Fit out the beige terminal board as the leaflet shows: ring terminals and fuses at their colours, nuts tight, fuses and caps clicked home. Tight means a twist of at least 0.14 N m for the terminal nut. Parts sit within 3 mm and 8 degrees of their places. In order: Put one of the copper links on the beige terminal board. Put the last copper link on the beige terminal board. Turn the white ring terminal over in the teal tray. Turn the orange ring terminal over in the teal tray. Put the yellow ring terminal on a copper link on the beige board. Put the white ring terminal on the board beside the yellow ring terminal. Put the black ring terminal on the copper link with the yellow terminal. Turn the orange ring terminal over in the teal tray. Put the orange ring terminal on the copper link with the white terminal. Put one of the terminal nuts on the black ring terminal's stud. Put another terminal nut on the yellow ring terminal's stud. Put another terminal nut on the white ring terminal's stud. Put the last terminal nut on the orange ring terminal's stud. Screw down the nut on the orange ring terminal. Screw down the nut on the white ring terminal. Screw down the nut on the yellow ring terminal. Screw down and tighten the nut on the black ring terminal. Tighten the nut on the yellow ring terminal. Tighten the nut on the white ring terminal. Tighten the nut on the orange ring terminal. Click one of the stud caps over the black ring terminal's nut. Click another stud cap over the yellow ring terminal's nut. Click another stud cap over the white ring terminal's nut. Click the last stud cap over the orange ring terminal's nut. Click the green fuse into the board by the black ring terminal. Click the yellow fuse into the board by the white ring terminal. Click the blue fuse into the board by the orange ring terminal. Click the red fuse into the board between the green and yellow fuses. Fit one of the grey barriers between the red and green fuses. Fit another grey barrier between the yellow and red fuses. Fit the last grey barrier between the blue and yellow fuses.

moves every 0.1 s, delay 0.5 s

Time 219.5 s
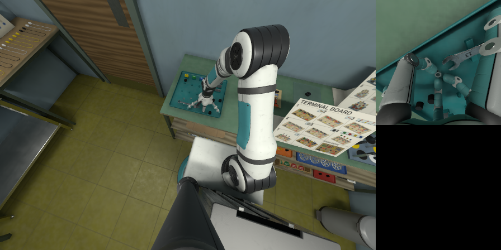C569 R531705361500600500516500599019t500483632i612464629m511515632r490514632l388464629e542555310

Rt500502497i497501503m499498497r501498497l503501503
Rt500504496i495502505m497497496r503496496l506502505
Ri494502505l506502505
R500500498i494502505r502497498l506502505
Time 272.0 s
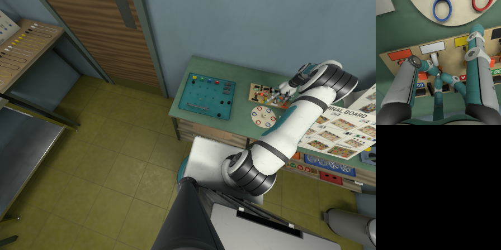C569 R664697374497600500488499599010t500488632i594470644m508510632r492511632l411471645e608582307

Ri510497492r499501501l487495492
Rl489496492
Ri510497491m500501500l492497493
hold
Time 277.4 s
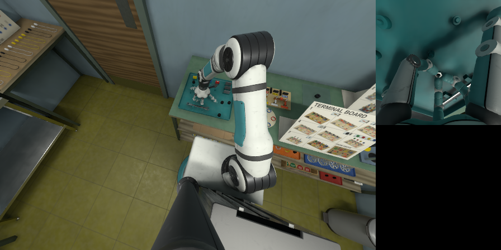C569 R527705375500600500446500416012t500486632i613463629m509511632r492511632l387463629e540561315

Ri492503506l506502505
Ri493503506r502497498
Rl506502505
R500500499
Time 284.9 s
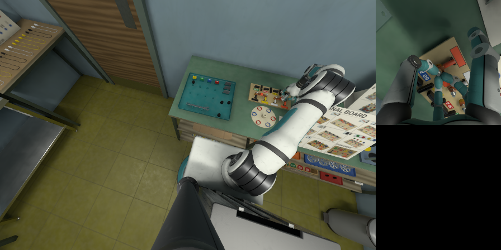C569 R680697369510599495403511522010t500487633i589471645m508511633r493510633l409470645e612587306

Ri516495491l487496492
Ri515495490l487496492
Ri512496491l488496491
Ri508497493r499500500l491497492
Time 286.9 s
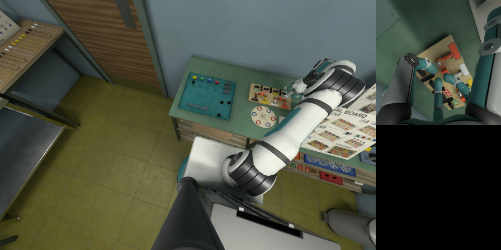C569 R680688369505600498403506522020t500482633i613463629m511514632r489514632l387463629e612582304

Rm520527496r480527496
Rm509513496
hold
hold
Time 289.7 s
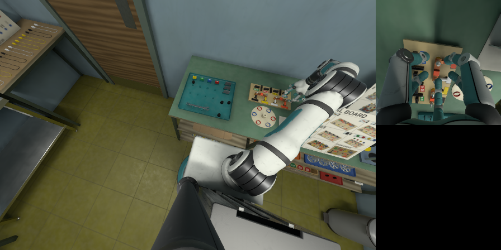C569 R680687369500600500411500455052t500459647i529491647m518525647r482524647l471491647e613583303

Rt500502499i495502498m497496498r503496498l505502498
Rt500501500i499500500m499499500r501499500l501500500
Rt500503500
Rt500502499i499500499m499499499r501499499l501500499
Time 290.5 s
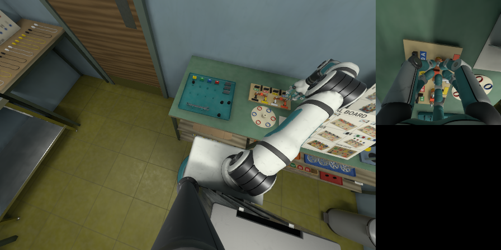C569 R680687369500600500411500455022t500478646i516495646m510514646r490514646l483495646e613583303

Rm498498499
hold
Rl501500500
R499500499500499500500
R499508499500498500500
R499516499499496500500t500499500i503499501m502502501r499502501l497499501
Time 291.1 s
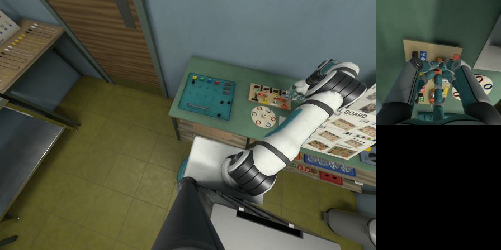C569 R680687369500600500411500455017t500481646i514495645m509512645r491512645l485495645e613583303

R500517499t500501500i500499500m500501500r501500500l500500501
R500513499i499500500m499500500r501500500l501500500
R500505499t500501500i499500500m499499500r500499500l501500500
R499501499l501500499
Rt500500501i503499501m502502501r498502501l497499501
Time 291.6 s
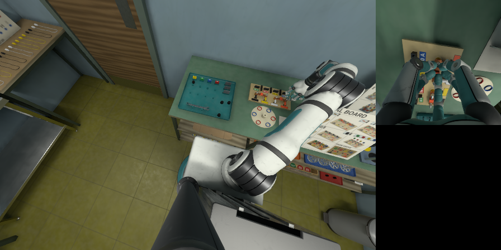C569 R680690369500600500412500453016t500481646i514496645m509512645r491512645l486495645e614584303

hold
Ri500500501m500500501r500501501l499500501
Rt500504500i497501501m498497501r502497501l503501501
Rt500505500i496502500l504502500
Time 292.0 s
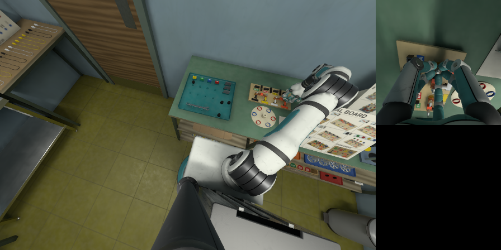C569 R680694368500600499413499451016t500482646i514495645m508512645r491512645l486495645e614588304

Rt500505500i495502500m497495500r503496500l505502500
Rt500505500i495502500m496495500r504495500l506502500
Rt500500499i495502500m499498500r501499500l501500500
Rt500503498i496501497m497496497r503496497l504501497
Ri497501497
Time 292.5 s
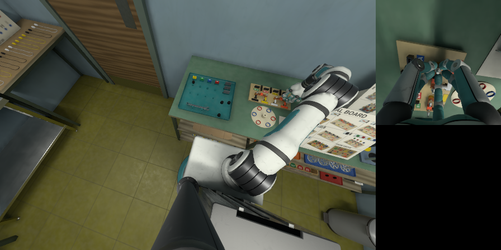C569 R680694368500600499413499451015t500484647i515495647m509512647r491512647l485495647e614588304

R499500500500503500500
R499499500500521499500t500502499
R499499499500541499500r502497498
R499499499501551500500
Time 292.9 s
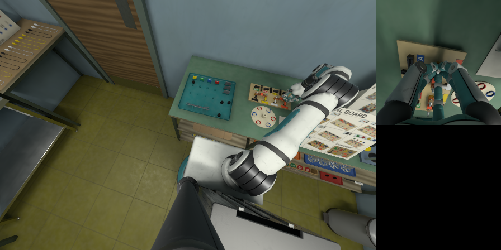C569 R681694368500600499413499451011t500486647i512496648m507510648r492511648l487496648e615588304

R500500499501553500500
R500499499500553500500
R500499499500552500500
R500500499500552500500
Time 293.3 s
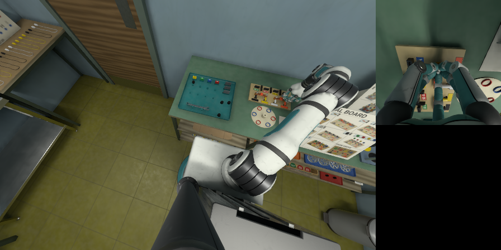C569 R680694369500600499404500471009t500487646i512496647m507510647r493510647l487496647e614588304

R499499499500553500500
R499499499500553500500
R500500499500552500500
R500500499500552500500
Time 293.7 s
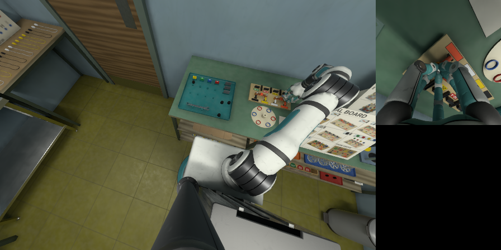C569 R680694369500600500412500547009t500487646i512496647m507510647r493510647l487496647e614587304

R499500499500553500500
R499500499500553500500
R500500498500553500500
R499500498500552500500
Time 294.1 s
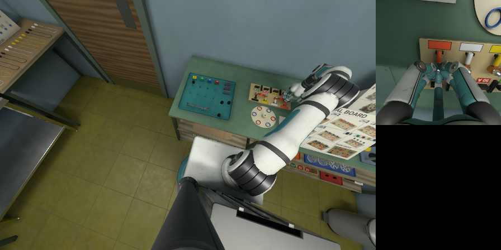C569 R680694369500600500470500595009t500487646i512496647m507510647r493510647l487496646e614587304

R499499498500552500500
R499500499500553500500
R499500499500553500500t500501500i497502498m496497497r501496498l503499499
R499500499500552500500
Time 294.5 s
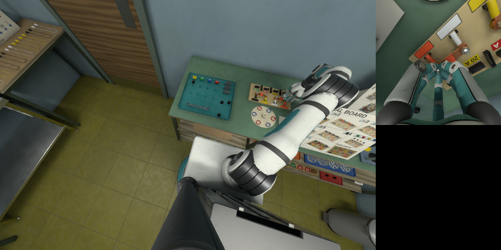C569 R680694369500600500546500589009t500487646i512496647m507510647r493510647l488496646e614587304

R499500499501552500500
R499500498501553500500
R499500498500553500500
R499500499500552500500
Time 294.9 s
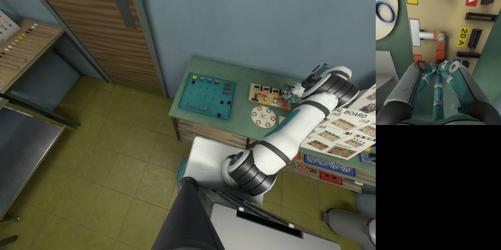C569 R680694369500600500595500530009t500487646i512496647m507509647r493510647l488496646e614587304

R499500499500552500500m497498499r502498499l501501500
R499500499500553500500
R499500499500553500500
R499500499500552500500
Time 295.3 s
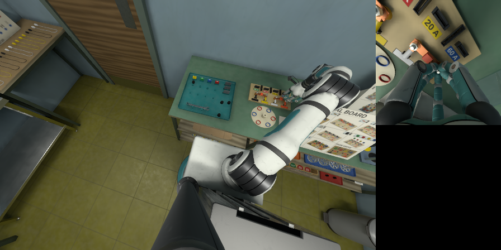C569 R680694369500600500589500454008t500487647i511496646m507509646r493509646l488495646e614587304

R499500499500552500500
R499500500500553500500
R499500500500539500500
R499500499500518500500
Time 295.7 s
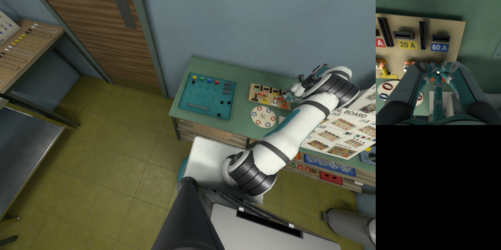C569 R681694369500600500530500405008t500487647i511497646m507509647r493509646l488496647e614587304

hold
Ri498500499m498499499l503500499
hold
R499498500i499500499m499499499r501499499l501500499
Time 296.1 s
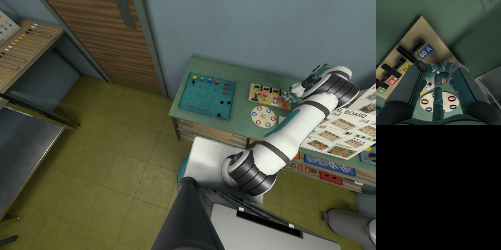C569 R680694369500600500456500410008t500487647i511497646m507509647r493509646l488496647e614587304

R500495500t500500499i500501500m500499500r499500500l499500500
R500494499500486500500t500499500m501500500r500501500
R499495499500465500500t500496500i504499500m503504500r498503500l497499500
R499497499500451500500t500495500i505498500m504505500r497505500l495499500
R499498500501448500500l496499500
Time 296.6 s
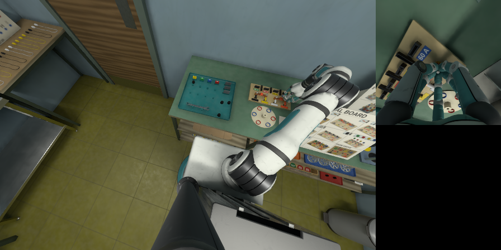C569 R680694368500600500449500414008t500487647i511496646m507509647r493509646l488496647e614587304

R500499500501448500500t500498500m502503500
R500499499500447500500
R499499499500447500500
R499499499500448500500
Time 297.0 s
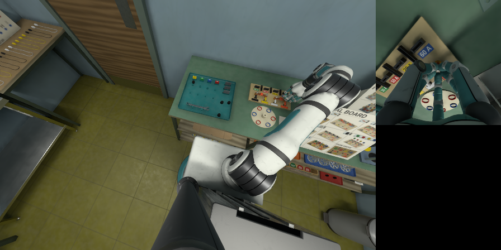C569 R680693368500600499471499404011t500486646i512496646m507510647r492510646l487495647e614587304

R499499499500448500500
R499499499500447500500
R499499499501447500500
R499498499501448500500
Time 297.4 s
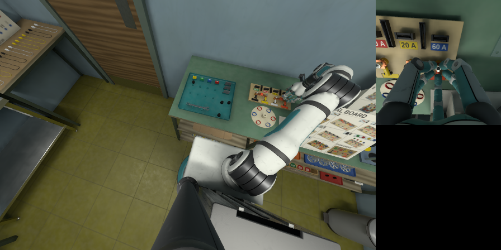C569 R680693368500600500547500412020t500482646i517494646m511514647r489514647l483494647e614587304

R500498499500448500500
R500499500500448500500
R499500499500447500500
R499499499500447500500
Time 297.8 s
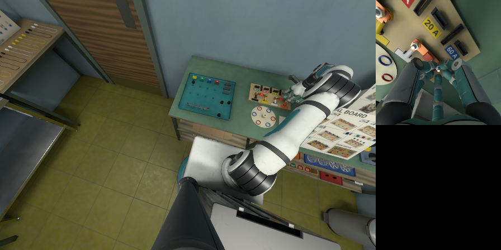C569 R680693368500600500596500470020t500482646i517494646m511515647r489514647l483494647e614586304

R499498499500448500500
R499499499500448500500
R499499499500447500500
R499499500500447500500
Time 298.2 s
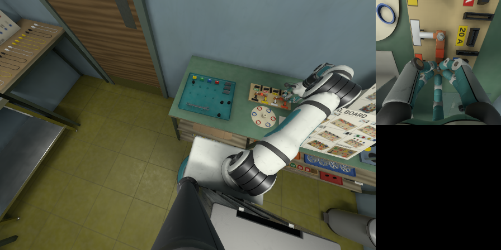C569 R680693369500600500589500546020t500482646i517494646m511515647r489514647l483494647e614586304

R500499500500448499500
R500499499500448499500
R499498499500448500500
R499498499500447500500
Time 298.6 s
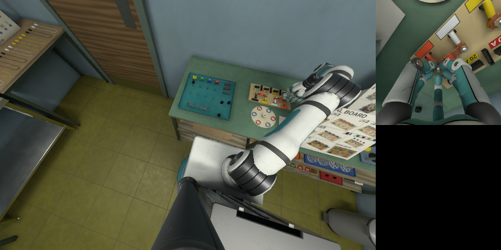C569 R680693368499600500530500595020t500482646i517494646m511515647r489514647l483494647e614586304

R499499499500447500500
R499499499500448500500
R499499500500448500500
R499499500500447500500
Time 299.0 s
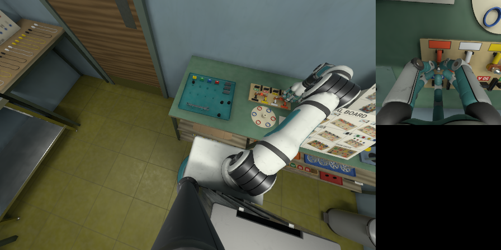C569 R681693368500600500454500589020t500482646i517494646m511515647r489514647l483494647e614587304

R499499499500447500500
R499500499500454500500
R500503499501474500500
R500505499
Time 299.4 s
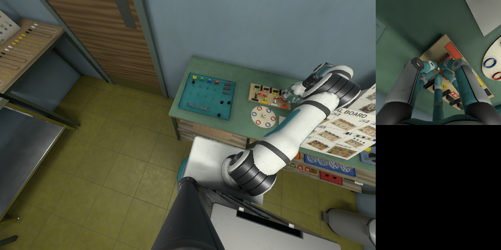C569 R680693368500600499405500531020t500482646i517494646m511515647r489514647l483494647e614587304

R499504499500499500500
hold
hold
Rr501500500l501500499
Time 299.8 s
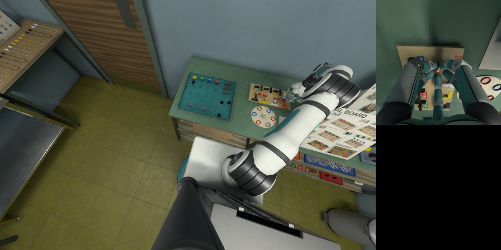C569 R680693368500600499410500457020t500482646i517494646m511515647r489514647l483494647e614587304

Rt500504500i497501500m497497500r503497500l505502499
Rt500505500i496502500m497496500r503496500l505502500
Rt500505500m497496500r503496500
Rt500505500i496502500m497495500r503496500l505501500
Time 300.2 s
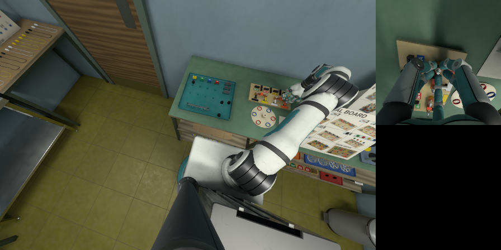C569 R680695369500600500413500451020t500482646i517494646m511515647r489514647l483494647e614588304

Rt500499500i496501500m497495500r503496500l501500500
Rt500501499i499500499m499498499r501498499l502500499
Rt500503498i497501498m498497497r502497497l504501497
R500499499500501500500
R500499499500516500500
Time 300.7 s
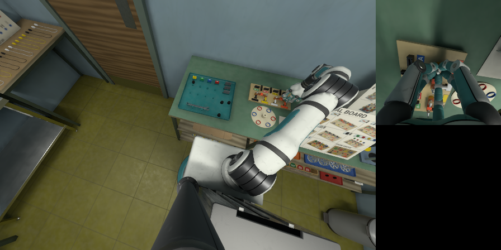C569 R680695369500600500413500451012t500486647i514496646m508511647r492511647l487496647e614588304

R500499499500536500500
R499499499500549500500
R499499499500552500500
R499499499500553500500
R499499499500553500500
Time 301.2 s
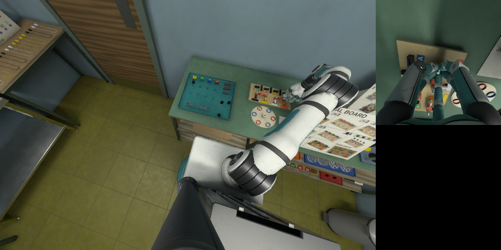C569 R680695369500600500413500451010t500487647i513496647m508510647r493510647l488496647e614588304

R499499499500552500500
R499500499500552500500
R499500499500553500500
R499500499500553500500
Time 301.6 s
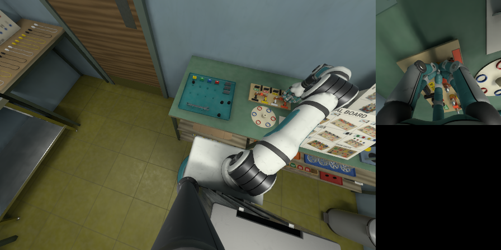C569 R680694369500600500401500513009t500487647i512496646m508510647r493510646l488497646e614588304

R499500499500552500500
R499499499500552500500
R499499499500553500500
R499500499500553500500
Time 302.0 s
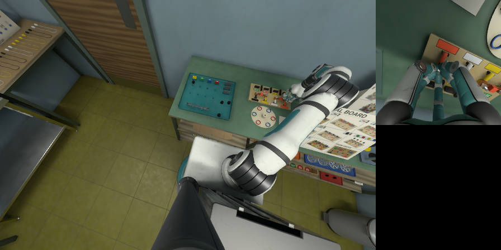C569 R680694369500600500439500579009t500487646i512496646m507510646r493510646l488497646e614588304

R499500499500552500500
R499500499500552500500
R499500499500553500500m497498498l503499499
R499500499500553500500
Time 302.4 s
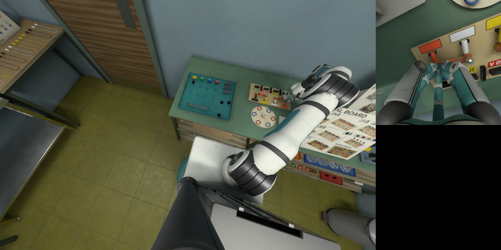C569 R680694369500600500513500599009t500487646i512496646m508510646r493510646l488497646e614587304

R499500499500552500500r500497499l503501499
R499500499501552500500
R499500499501553500500
R500500499500553500500
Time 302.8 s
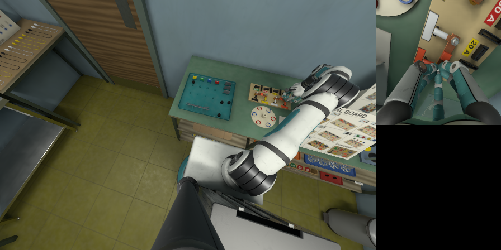C569 R680694369500600500579500561009t500488646i512496646m508510646r493510646l489497646e614587304

R500500499500552500500m497499499r502498499l503500499
R499500499500552500500
R499500499500553500500
R500500499500553500500
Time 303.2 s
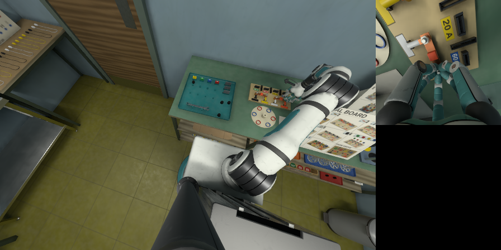C569 R680694369500600500599500488008t500488646i512496646m507510646r493510646l489497646e614587304

R500500499500552500500
R500500499500552500500m499498499
R499500499500553500500
R499500499500545499500
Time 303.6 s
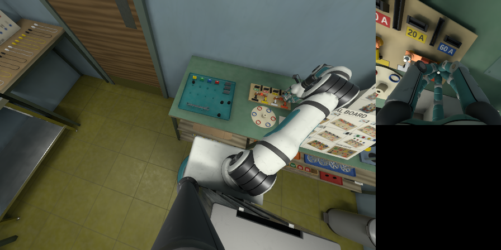C569 R680694369500600500562500421008t500488646i512496646m507510646r493509646l489497646e614587304

R500500499500524499500
R500500499500507500500t500501500m498498499l503502498
hold
hold
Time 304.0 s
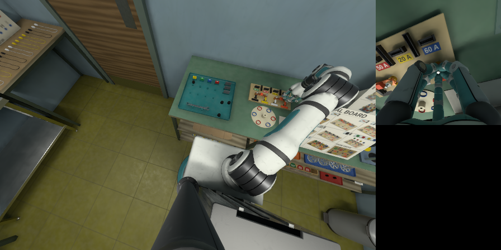C569 R680694369500600500488500401008t500488646i512496646m507510646r493510646l489496646e615588304

R500496499m499499499r501499499l501501499
R500494499500496500500t500500499i499500500m500500499r500499500l501500500
R500494499500478500500t500498500i502500500m501501500r499501500l498499500
R499496499500459500500t500495500i505498500m503504500r497504500l495498500
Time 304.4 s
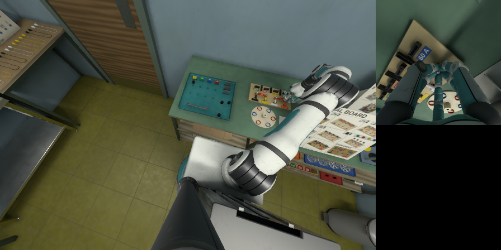C569 R680694369500600500449500414008t500488646i512496646m507509646r494510646l489496646e614588304

R499498499500449500500t500495500m503504500r497505500l495499500
R499499500501447500500
R499499500501447500500m501502501r498502501
R500498499500448500500
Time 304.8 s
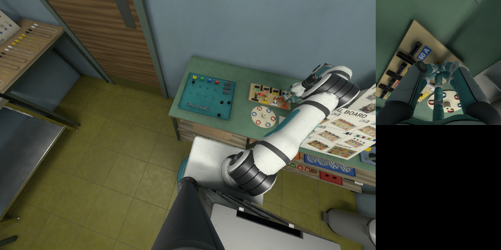C569 R680693368500600500451500413008t500488646i512496646m507509646r493510646l489496646e614587304

R500499499500448500500
R499499499500448500500
R499499499500447500500l499500500
R499498499500447500500
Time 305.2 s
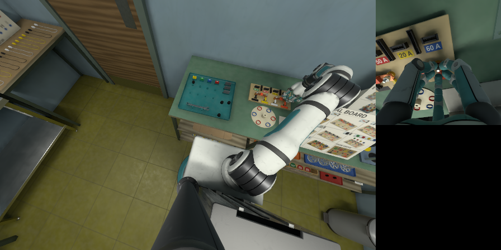C569 R680693369500600500517500401018t500483646i516494646m510513646r491514646l484495646e614587304

R499499499500448500500
R499499499500448500500
R499499499500447500500
R499499500500447500500
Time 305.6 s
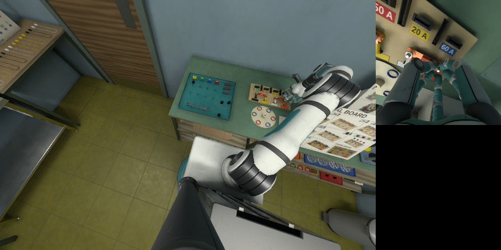C569 R680693368500600500581500442020t500482646i517494646m511514647r489514647l484495647e614587304

R500499500500448500500
R499499499500448500500
R499499499500448500500
R499498499500447500500
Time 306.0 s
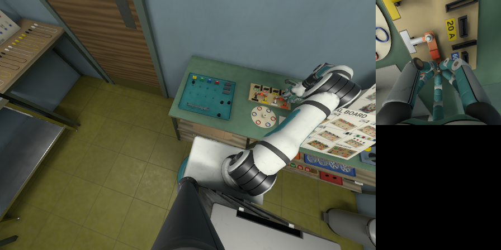C569 R680693368500600500599500516020t500482646i517494646m511514647r489514647l483495647e614586304

R499499499500447500500
R500499499500448500500
R500499499500448500500
R499499499500447500500
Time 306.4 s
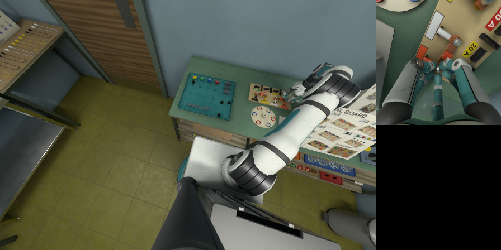C569 R680693368500600500558500581020t500482646i517494646m511514647r489514647l483495647e614587304

R499499500500447500500
R499498500500448500500
R499498499500448500500
R499499499500447500500
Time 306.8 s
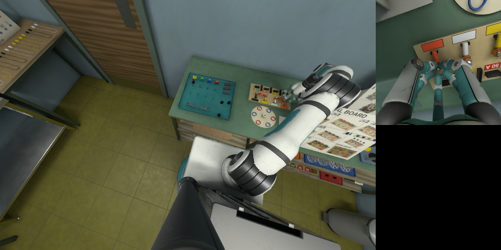C569 R680693368500600500484500599020t500482646i517494646m511514647r489514647l483495647e614587304

R499499499500447500500
R499499500501448500500
R500499499501448500500
R500501499500461500500
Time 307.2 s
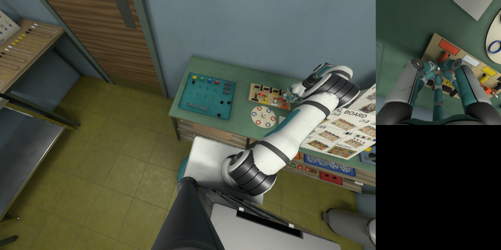C569 R680693369500600500419500558020t500482646i517494646m511514647r489514647l483495647e614587304

R499505499500482500500
R499505499
R499502499
hold
